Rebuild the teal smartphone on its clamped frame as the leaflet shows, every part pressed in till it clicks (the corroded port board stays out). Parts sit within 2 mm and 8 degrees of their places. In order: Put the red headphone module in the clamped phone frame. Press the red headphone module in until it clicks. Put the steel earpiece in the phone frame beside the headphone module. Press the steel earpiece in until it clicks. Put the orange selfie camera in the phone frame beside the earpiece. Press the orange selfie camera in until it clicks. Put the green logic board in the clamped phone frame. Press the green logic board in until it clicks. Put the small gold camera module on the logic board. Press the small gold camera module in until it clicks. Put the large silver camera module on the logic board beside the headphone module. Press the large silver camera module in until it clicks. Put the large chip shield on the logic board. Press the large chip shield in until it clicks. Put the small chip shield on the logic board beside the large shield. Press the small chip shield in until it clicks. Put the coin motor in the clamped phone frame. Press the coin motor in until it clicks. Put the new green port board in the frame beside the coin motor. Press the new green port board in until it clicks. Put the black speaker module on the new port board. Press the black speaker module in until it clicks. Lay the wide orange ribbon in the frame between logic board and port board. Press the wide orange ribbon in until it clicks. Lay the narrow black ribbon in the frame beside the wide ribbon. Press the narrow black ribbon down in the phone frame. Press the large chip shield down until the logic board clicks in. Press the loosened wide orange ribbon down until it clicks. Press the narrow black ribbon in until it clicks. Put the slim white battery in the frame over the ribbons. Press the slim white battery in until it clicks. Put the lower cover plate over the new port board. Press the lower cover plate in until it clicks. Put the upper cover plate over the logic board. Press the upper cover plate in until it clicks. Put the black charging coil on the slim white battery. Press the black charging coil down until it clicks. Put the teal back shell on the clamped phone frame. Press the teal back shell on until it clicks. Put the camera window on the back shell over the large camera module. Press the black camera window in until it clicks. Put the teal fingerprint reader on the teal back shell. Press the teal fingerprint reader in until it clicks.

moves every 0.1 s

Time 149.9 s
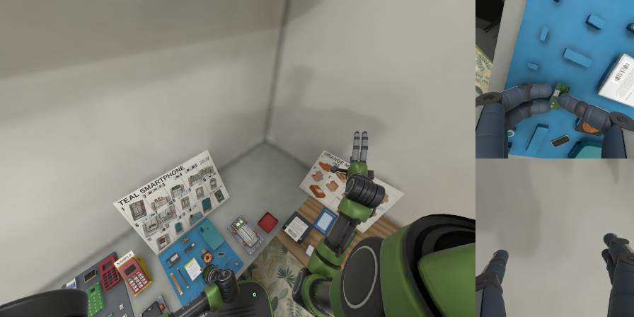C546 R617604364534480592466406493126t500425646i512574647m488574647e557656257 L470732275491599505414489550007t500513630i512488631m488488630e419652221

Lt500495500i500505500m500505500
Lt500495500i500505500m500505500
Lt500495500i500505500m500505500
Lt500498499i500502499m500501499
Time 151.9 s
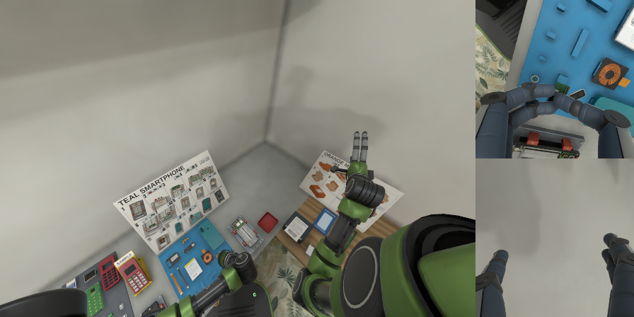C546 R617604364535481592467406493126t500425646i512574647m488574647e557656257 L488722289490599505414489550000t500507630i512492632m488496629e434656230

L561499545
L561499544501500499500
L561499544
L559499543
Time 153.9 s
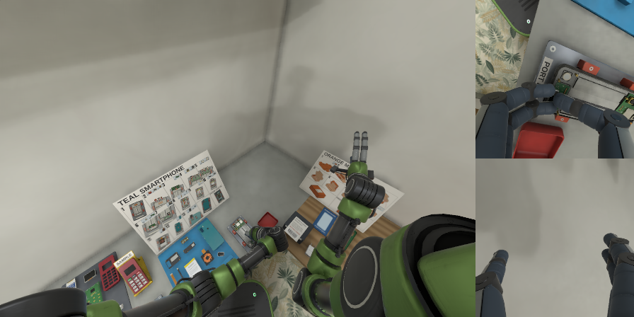C546 R617604363534480592467406493126t500425646i512574647m488574647e556656256 L522727313493600507414491551000t500507630i512492631m488496629e471649254

L499501499
Lt500498499i500504498
Lt500499500i500501500
Lt500501500i500499500m500499500
Lt500503500i500498500m500498500
Lt500504500i500496500m500496500
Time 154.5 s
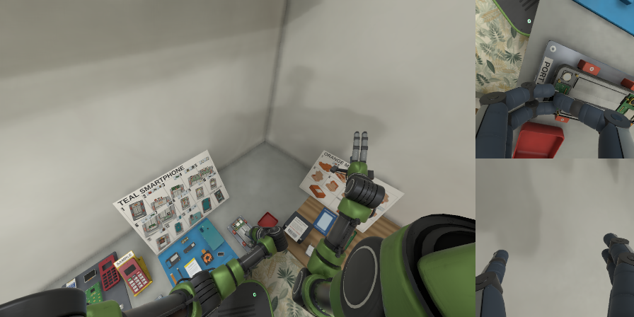C546 R617605363534480592467406493126t500425646i512574647m488574647e556656256 L522727313494600507414492551000t500508629i512491631m488495629e471650254

Lt500504500m500496500
Lt500503500
Lt500503500
L499499499t500503500i500497500m500497500
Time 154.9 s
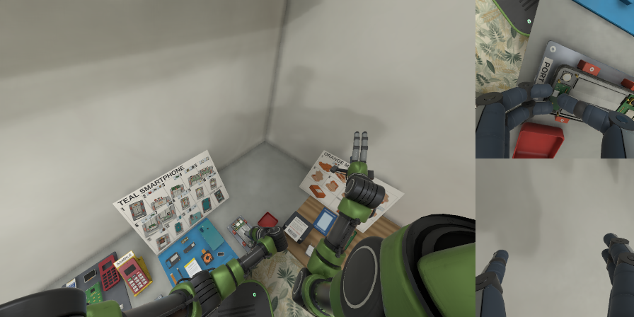C546 R617604363534480592467406493126t500425646i512574647m488574647e556656256 L522727313494600507414492551005t500512629i512488631m488491629e471650254

L499495499
L499490499m500497501
L500490499i500501500
hold
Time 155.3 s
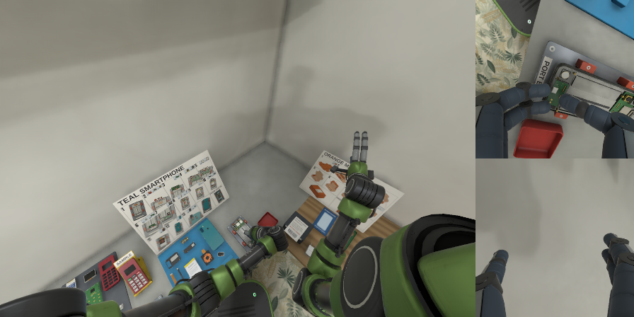C546 R617604363534480592467406493126t500425646i512574647m488574647e556656256 L522725313494600507414492551009t500514629i512487631m488488630e470650254

hold
hold
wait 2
L502502500492500489500
L505504500485500480500
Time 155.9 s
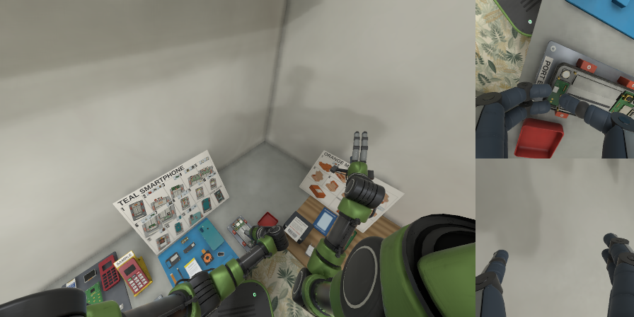C546 R617604363534480592467406493126t500425646i512574647m488574647e556656256 L522725313497600505414495551009t500514629i512488631m488488630e470650254

L504506500486500481500
L502507499
L501507499
L500507499
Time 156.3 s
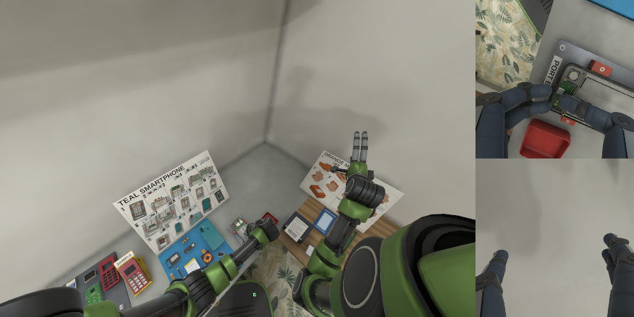C547 R617604363534480592466406493126t500425646i512574647m488574647e557656256 L524727313513599492415515551008t500513628i512488631m488488630e467651255

L500508499
L500508499t500501502
L500508498t500502504
hold
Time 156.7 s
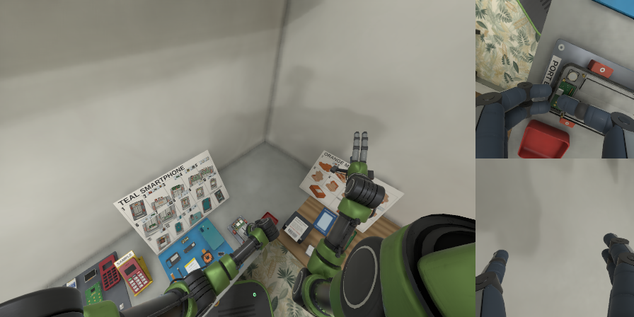C546 R617604364534480592466406493126t500425646i512574647m488574647e557656257 L524728314513599492415515550006t500511626i512488631m488488630e467651255

L501506498t500503506
Lt500504506
hold
Lt500506507
L501500498
L501489498t500507507
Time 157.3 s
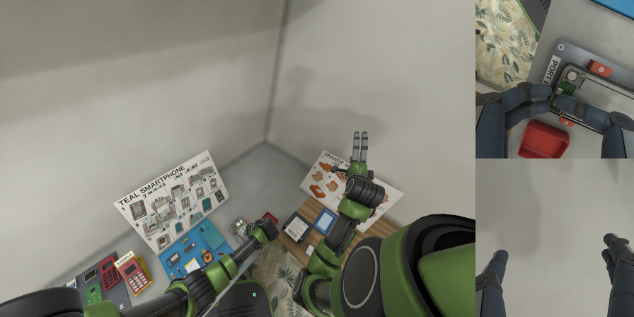C546 R617604364534480592466406493126t500425646i512574647m488574647e557656257 L524727314513599493415515550006t500511628i512488631m488488630e467651255

L500484497500496500500t500513506i500495500m500495500
L496483495500488501500t500512503
L492487491501477502500t500503498
L487493487501466503500t500497496
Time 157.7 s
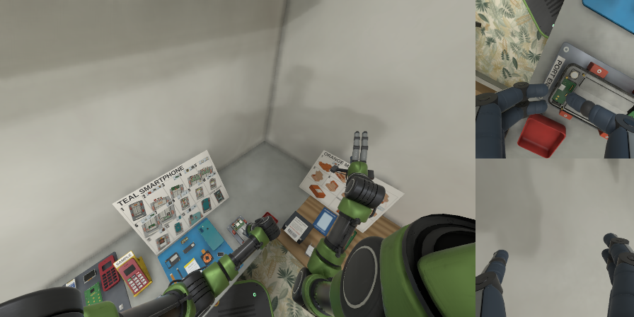C547 R617604363534481592467406493126t500425646i512574647m488574647e556656256 L523722312513599494409514540022t500523633i512483631m488484630e465651254

L485497484502458501500
L484499484503456497500t500497498
L483499484505455493500
L483499484506455489500
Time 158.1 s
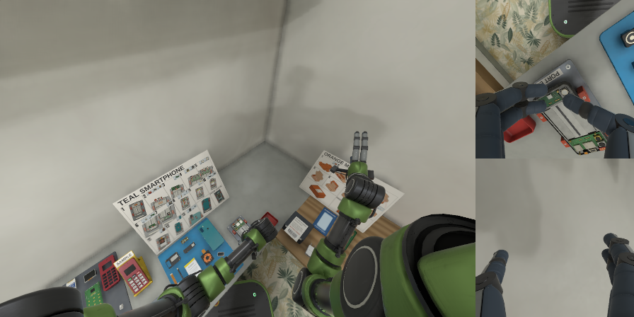C546 R617604363534480592467406493126t500425646i512574647m488574647e556656256 L518722307516599505402516492018t500519630i512483631m488483630e461653250

L483498483505453487500
L483498483502450487500
L483498484498448489500
L484499484494446491500
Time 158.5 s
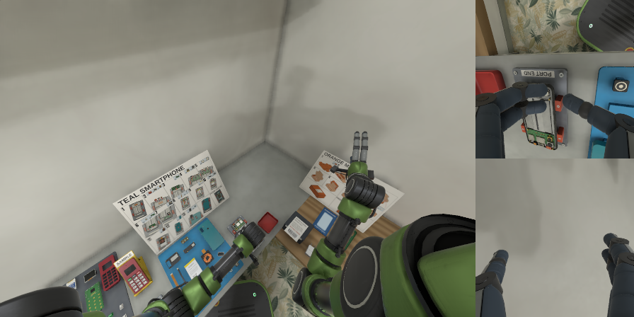C546 R617604363534480592466406492126t500425646i512574647m488574647e557656257 L513721303523595521425530441018t500518630i512483631m488483630e451656243

L484500485490446494500
L485501485486446497500
L485501486483448500500
L484502486481451503500
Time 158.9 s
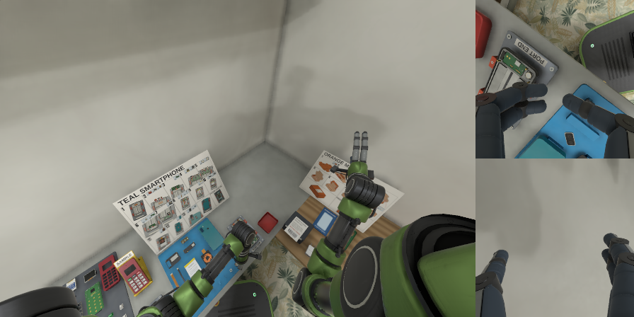C546 R617604363534480592467406493126t500425646i512574647m488574647e557656257 L508721298514597519477522405018t500518630i512483631m488483630e446656240

L484502486480455505500
L485502486479458506500
L485501486482459505500
L484501486487457502500
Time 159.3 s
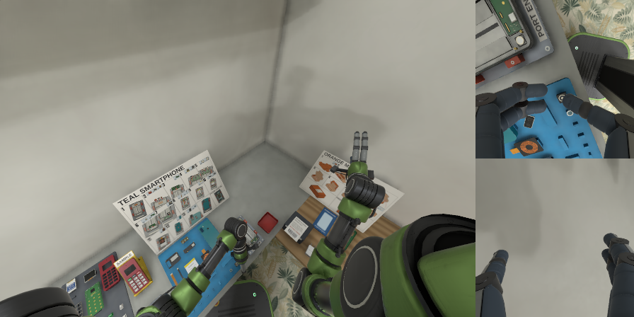C546 R617604363534480592467406493126t500425646i512574647m488574647e557656257 L502722293503600500528499404018t500518630i512483631m488483630e446656240

L485505486493459500500
L487511488497466499500
L491513491499476499500
hold
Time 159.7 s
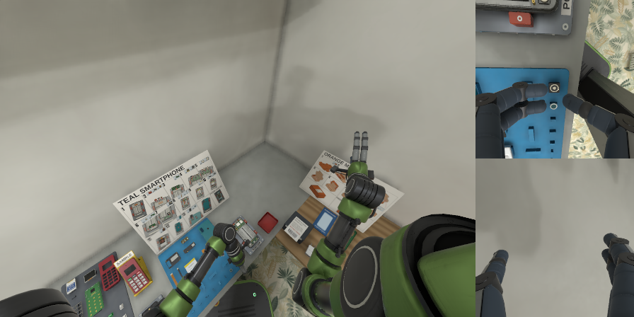C546 R617604363534480592466406492126t500425646i512574647m488574647e557656257 L498725289504600494565493424018t500518630i512483631m488483630e441656233

L498504498500495499500
hold
hold
hold
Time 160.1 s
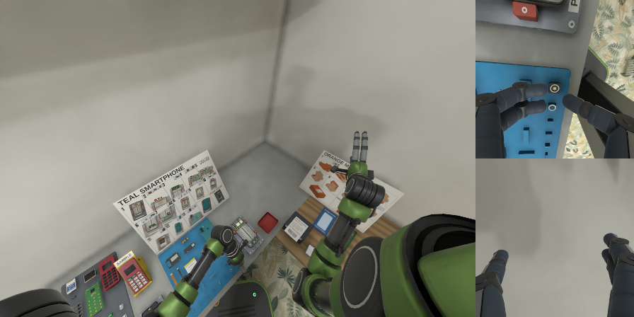C546 R617605363534481592467406493126t500425646i512574647m488574647e557656257 L498726289505600494568493427018t500518630i512483631m488483630e440656231

L499507499
L499513499
L500516499
L500513499
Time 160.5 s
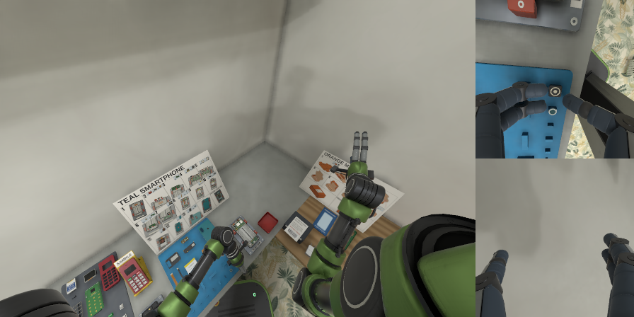C546 R617604363534480592467406493126t500425646i512574647m488574647e557656257 L498730289505600494568493427018t500518630i512483631m488483630e441656232

L500509499
L499506499
hold
hold
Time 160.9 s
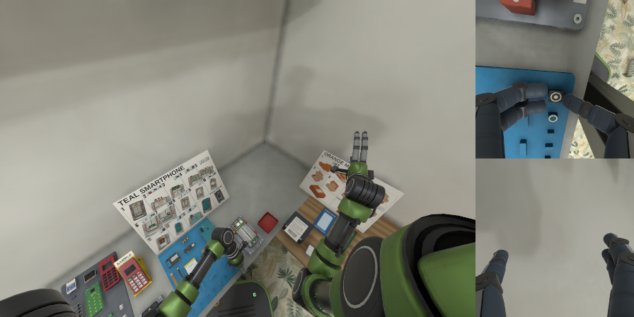C546 R617604363534480592467406493126t500425646i512574647m488574647e557656257 L498732288505600494568493427018t500518630i512483631m488483630e441656232

hold
Lt500495499i500505499m500504500
Lm500505500
Lt500495500i500505500
Lt500500501i500505500m500505500
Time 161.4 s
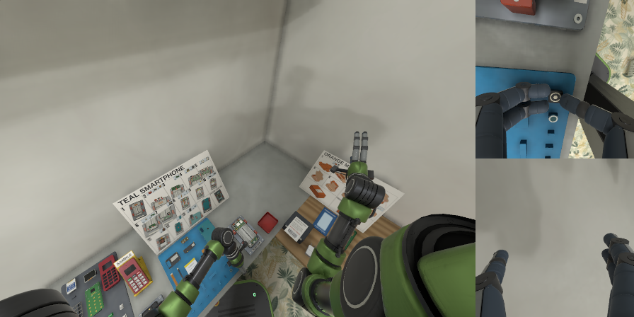C546 R617604363534480592467406493126t500425646i512574647m488574647e557656257 L498732289505600494568493427010t500514630i512487631m488486631e441656232

L500500499t500499499i500501499m500501499
Lt500497497i500502498m500502498
L500500499i500501498
L500498499t500496499i500502499m500503499
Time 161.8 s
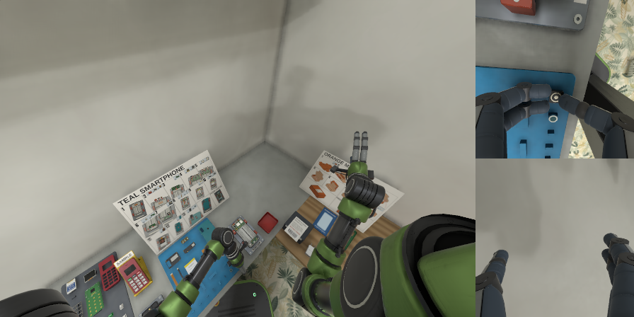C546 R617604363534480592467406493126t500425646i512574647m488574647e557656257 L498732289505600494568493427009t500513628i512487630m488487630e441656232

L500496499
L500492499
L499490499
L499487499
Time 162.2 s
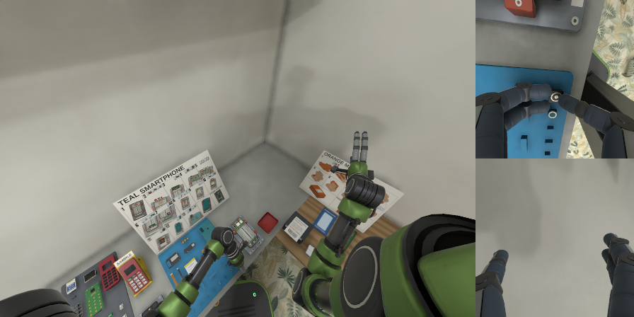C546 R617604363534480592467406493126t500425646i512574647m488574647e557656257 L498730288505600495568493427009t500513629i512487630m488487631e441656232

L499487499
L500490499
hold
hold
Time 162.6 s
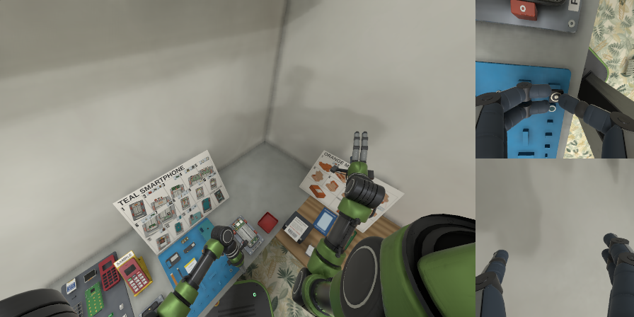C546 R617604363534480592467406493126t500425646i512574647m488574647e557656257 L498727288505600494568493427009t500513629i512487630m488487631e440656231

hold
L508490509
L518482521
L532482537
L543490548500501500500
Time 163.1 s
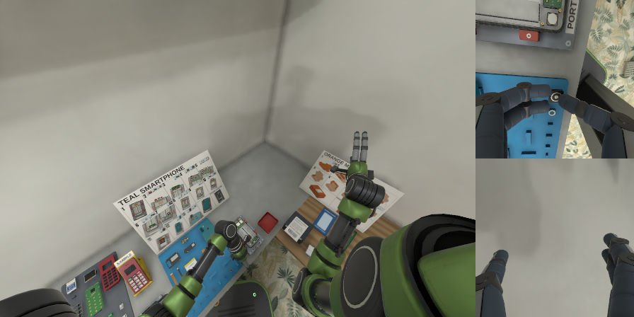C546 R617604364534480592466406493126t500425646i512574647m488574647e557656257 L503723295505600495568493427008t500513629i512487630m488487631e444656238

L550496554t500496498
L551498555
L542500547
L532502535
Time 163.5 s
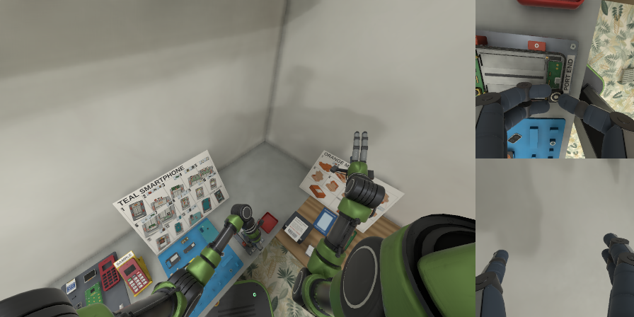C547 R617605363535481592467406493126t500425646i512574647m488574647e556656256 L519722312504600494567493426008t500513629i512487630m488487631e458652258

L518502519
L508501508
hold
hold
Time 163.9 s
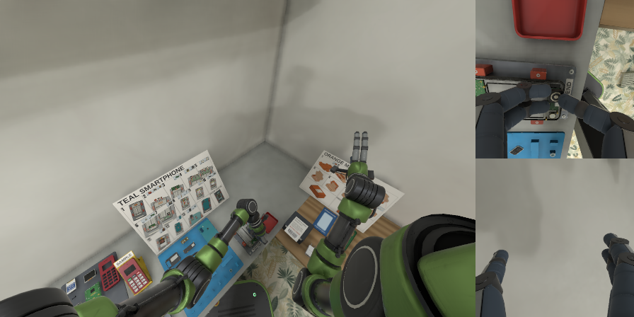C547 R617604363534480592467406493126t500425646i512574647m488574647e556656256 L524723318505600494567493426008t500513629i512487630m488487631e462649264

hold
hold
L499504499
L498508498
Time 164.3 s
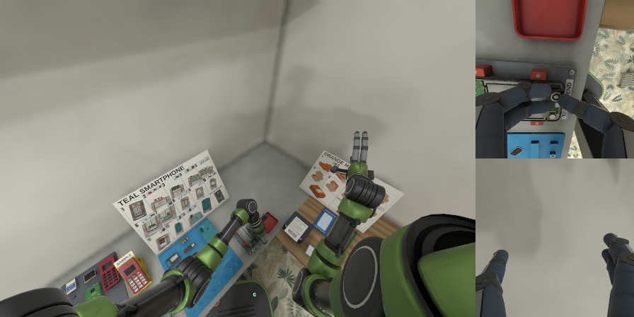C547 R617604363534480592467406493126t500425646i512574647m488574647e557656256 L524724318505600494567493426008t500513629i512487630m488487631e462649264

L498509498
L499507499
L500504499
hold
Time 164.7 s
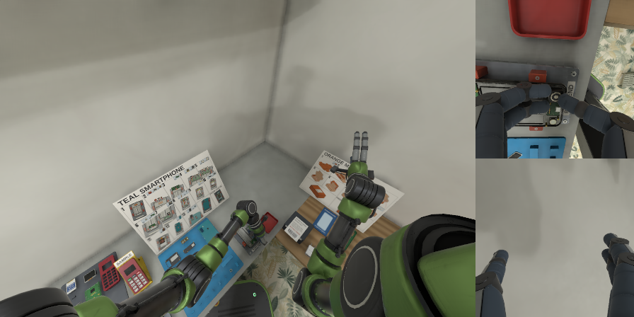C546 R617604363534480592467406493126t500425646i512574647m488574647e557656256 L524726317505600494567493426008t500513629i512487630m488487631e463649265

hold
L499500499t500497498i500502500m500502499
Lt500499499i500501500m500501500
Lt500501500i500499500m500499500
Lt500502500i500497500m500498500
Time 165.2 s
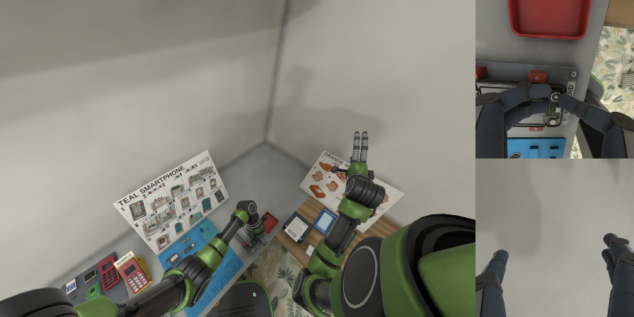C546 R617604363534480592467406493126t500425646i512574647m488574647e557656256 L524727317505600495567493426009t500513629i512487630m488487631e463649265

Lt500503500m500497500
hold
Li500497501
hold
L499499499t500502500i500496501m500498500
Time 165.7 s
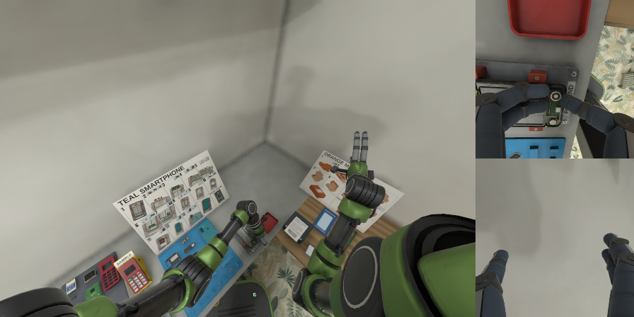C546 R617604363534480592467406493126t500425646i512574647m488574647e557656256 L524727317505600494567493426014t500516629i512485630m488484631e463649265

L499495499i500496501
L499491499i500496501
L499491499t500501500i500499500
Li500501500
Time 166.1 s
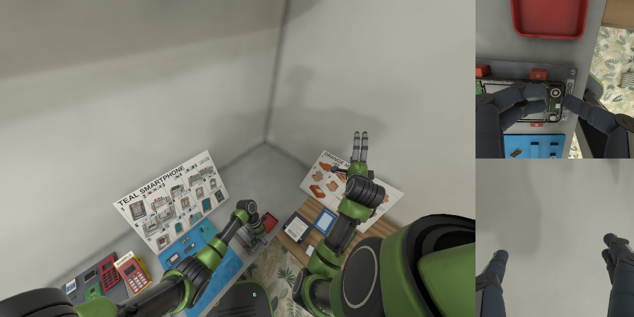C547 R617604363534480592467406493126t500425646i512574647m488574647e557656256 L524724317505600495567493426019t500518629i512481631m488483631e462649264

Lt500501500
hold
hold
L496499504510500508500
L492500508518500515500
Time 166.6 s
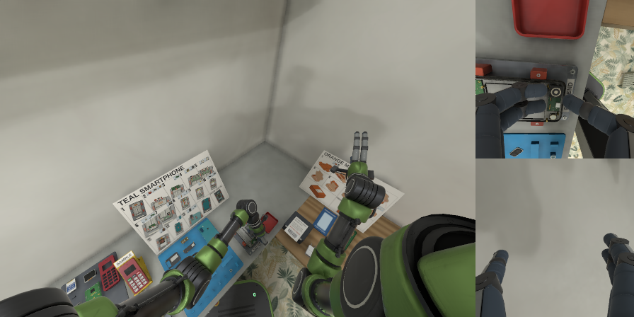C547 R617604363534480592467406493126t500425646i512574647m488574647e557656256 L524724318503600497567496426019t500519629i512482631m488482631e462649263

L493502507517500515500
L495505504
L498507501
L499508500
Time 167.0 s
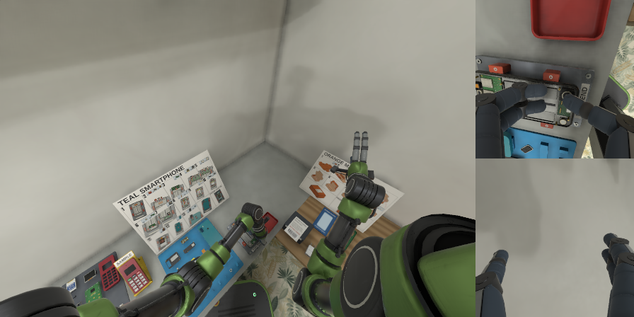C546 R617604363534480592467406493126t500425646i512574647m488574647e556656257 L522726321490599511566515427018t500518629i512482631m488482631e463650261

L499508499
L499508500t500501502
L498507500t500502503
Lt500503504
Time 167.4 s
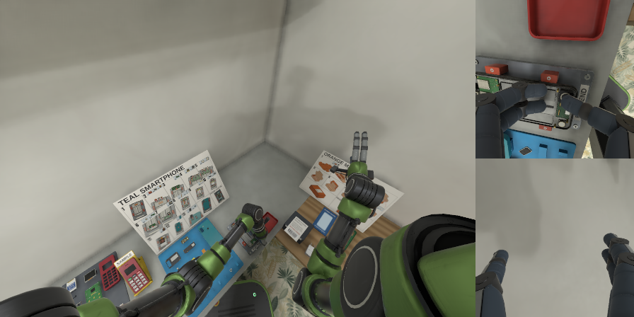C546 R617604364534480592467406492126t500425646i512574647m488574647e557656257 L522727321490599511566515427016t500516626i512482631m488482631e463650262

Lt500504505
Lt500505505
Lt500505506
Lt500506506
L498500500t500507507
L498489500
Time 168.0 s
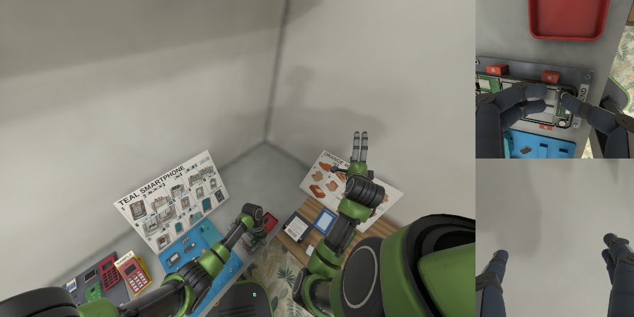C546 R617604364534480592467406492126t500425646i512574647m488574647e557656257 L522726321490599511566515427018t500517629i512482631m488482631e463650262

L491484499500498500500t500503503m500501500
L479486496499493499500t500494496i500505498m500506497
L461491492499485498500t500485490i500510496m500510495
L442496488498478497500t500482487i500513493m500513493
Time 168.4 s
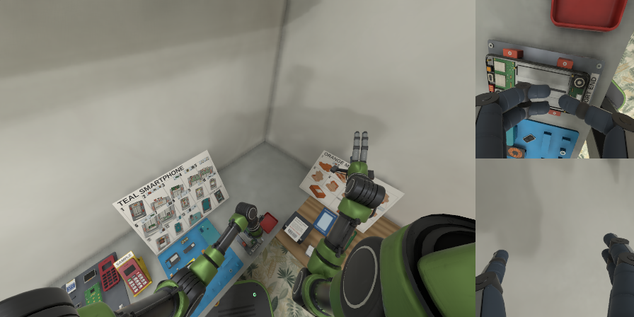C547 R617604363534481592467406493126t500425646i512574647m488574647e556656256 L513722319490599509574513434004t500510625i512489628m488489628e458652256

L428499486497473496500t500501501i500499501m500499501
L422500485497470495500t500507506i500496504m500496504
L421500486497469495500
L421500485498469495500
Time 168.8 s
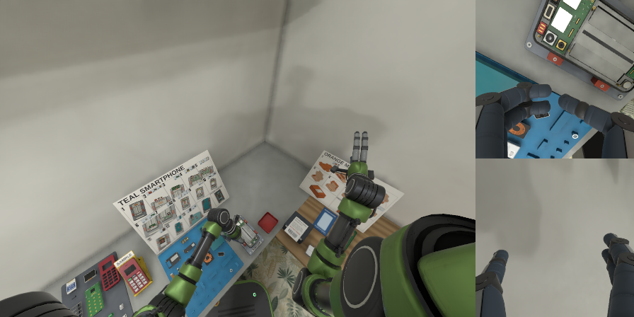C546 R617604363534480592466406493126t500425646i512574647m488574647e557656257 L488722315495600503593506463009t500514629i512487630m488488630e445656241

L421499485499469495500
L420499484499469495500
L421499484500469495500
L420500485500470495500
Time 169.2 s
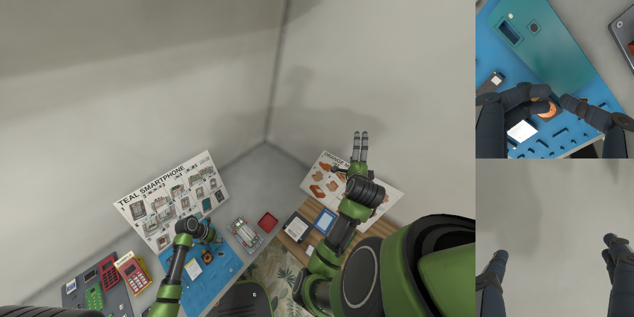C546 R617604363534480592466406492126t500425646i512574647m488574647e557656257 L461721310502600500600498499010t500514629i512487631m488488630e442656226

L421500485501470495500
L420500485501469495500
L428500486501472496500
L442500488501478497500
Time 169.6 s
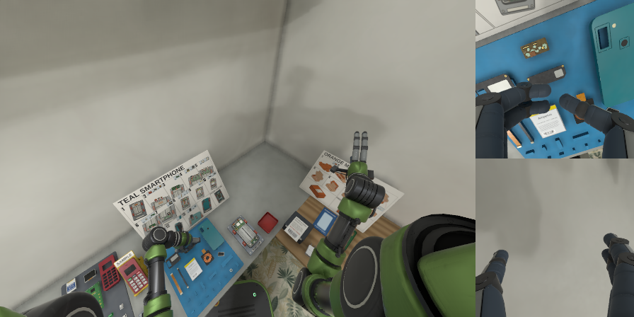C546 R617604364534480592466406493126t500425646i512574647m488574647e557656257 L435721306508600503594491533010t500514629i512487631m488488630e448655220

L461500492501485499500
L479500495
hold
hold
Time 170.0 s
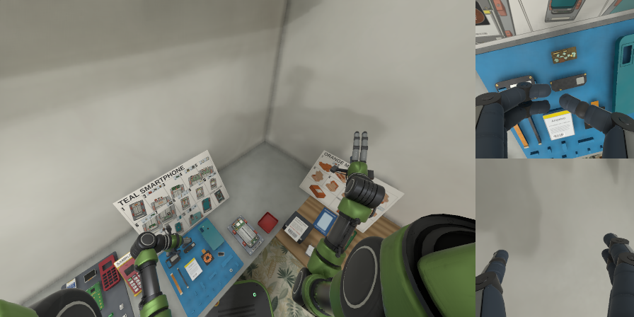C546 R617604364534480592466406493126t500425646i512574647m488574647e557656257 L428721304509600505590490542010t500514629i512487631m488488630e451655221

hold
hold
hold
B499499501
B494494510
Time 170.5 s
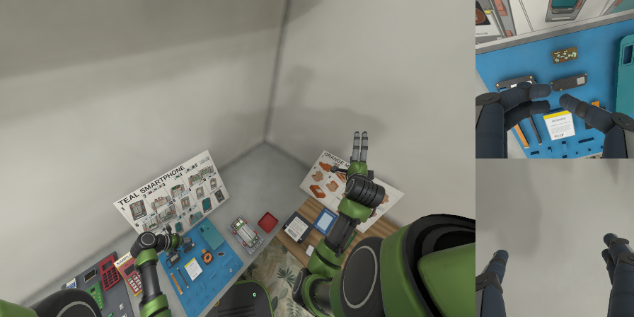C547 R617604363534480592466406493126t500425646i512574647m488574647e557656256 L428721304508600504590491542010t500514629i512487631m488488630e451655221

B485484526
B476473543
B469465555
B464460562
